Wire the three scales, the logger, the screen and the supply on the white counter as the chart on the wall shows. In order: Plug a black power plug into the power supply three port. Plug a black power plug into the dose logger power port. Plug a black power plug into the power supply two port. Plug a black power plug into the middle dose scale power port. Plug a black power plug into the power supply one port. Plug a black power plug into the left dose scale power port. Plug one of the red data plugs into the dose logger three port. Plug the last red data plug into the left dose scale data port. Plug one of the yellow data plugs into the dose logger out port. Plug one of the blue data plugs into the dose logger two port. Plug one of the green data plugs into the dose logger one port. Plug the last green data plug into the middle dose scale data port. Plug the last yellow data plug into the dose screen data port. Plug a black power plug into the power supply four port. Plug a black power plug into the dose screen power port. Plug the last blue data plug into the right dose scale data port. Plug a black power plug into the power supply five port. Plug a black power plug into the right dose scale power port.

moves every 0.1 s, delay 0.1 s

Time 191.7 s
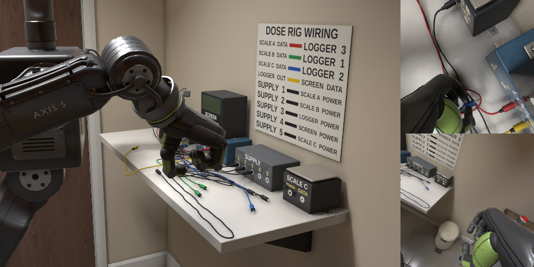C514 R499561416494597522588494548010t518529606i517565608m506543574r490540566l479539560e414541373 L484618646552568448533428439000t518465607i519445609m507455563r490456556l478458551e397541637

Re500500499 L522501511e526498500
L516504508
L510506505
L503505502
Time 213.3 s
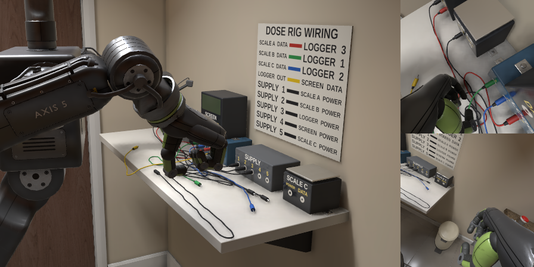C514 R499561416494597522588494548010t518529606i517565608m506543574r490540566l479539560e414541373 L479610650543582461532446422010t517471606i517434607m506457574r490460566l478461559e394540637

L508495441514532496500
L514497442515534496500
L516499444516535495500
L518499445516535495500
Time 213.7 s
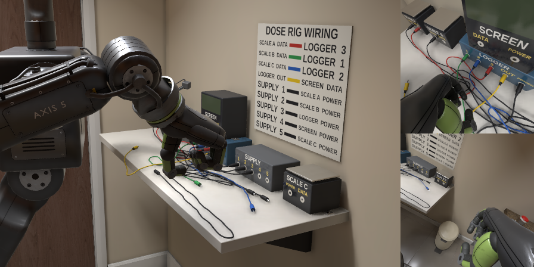C514 R499561416494597522588494548010t518529606i517565608m506543574r490540566l479539560e414541373 L481608626530588463489465407010t517471606i518436607m506456574r490460566l479461560e392540636

Re500500499 L518500445516534495500e530500502
L518501444515533495500e537499501
L518502443515532495500
L515507444513528496500
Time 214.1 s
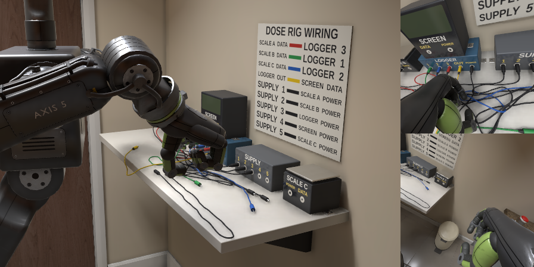C514 R499561416495597522588494548010t518529606i517565608m506543574r490540566l479539560e414541373 L489609602519594473441489420010t517471606i518436607m506456574r490460566l479461560e405540637

L512510448510523496500
L508516462507515497500
L504519479503508498500e524508493
L501512492501503499500
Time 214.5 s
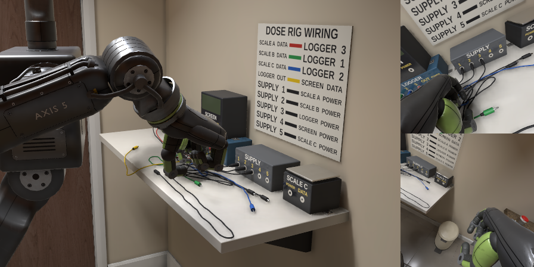C514 R500561416494597522588494548010t518529606i517565608m506543574r490540566l479539560e414542373 L495614581516597483417504445010t517471606i518436607m506456574r490460566l479461560e423544635

hold
L499500501
hold
hold
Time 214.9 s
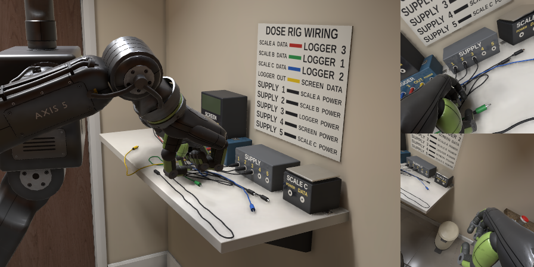C514 R500561416494597522588494548010t518529606i517565608m506543574r490540566l479539560e414541373 L495617579516597484415506447010t517471606i518436607m506456574r490460566l479461560e427545634

hold
L499500502
hold
L499500502
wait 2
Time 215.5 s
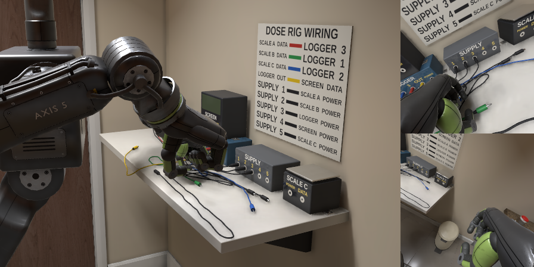C514 R500561416494597522588494548010t518529606i517565608m506543574r490540566l479539560e414541373 L495617579516597484415505447010t517471606i518436607m506456574r490460566l479461560e426545634

L500499500
L501504497
L503512492
L504519490
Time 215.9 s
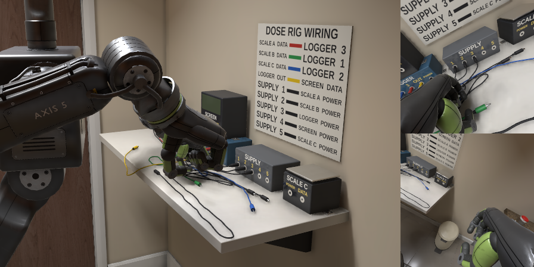C514 R499561416494597522588494548010t518529606i517565608m506543574r490540566l479539560e414541373 L496619578516597484415505447010t517471606i518436607m506456574r490460566l479461560e427546633

L503522492499499500500
L502519496
L500514499
L499507500
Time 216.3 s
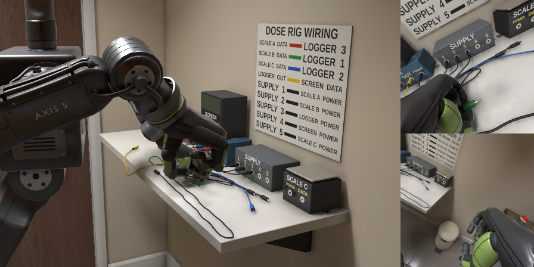C514 R500561416494597522588494548010t518529606i517565608m506543574r490540566l479539560e414541373 L497627575516597483416505446010t517471606i518436607m506456574r490460566l479461560e432551631

L499502501
hold
L500501501t500500501
hold
L500500501t500496501i500505500
L500498501
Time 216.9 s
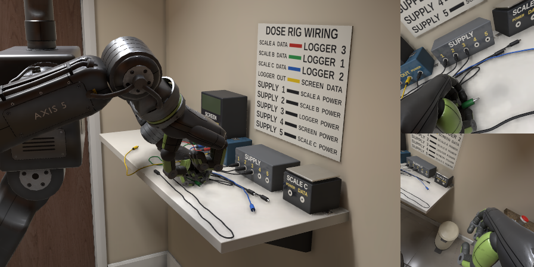C514 R499561416494597522588494548010t518529606i517565608m506543574r490540566l479539560e414541373 L497628575516597483416505446009t517470606i518436607m506456574r490460566l479461560e433552630

hold
L500498501t500497500i500505500
hold
Lt500502500i500505500
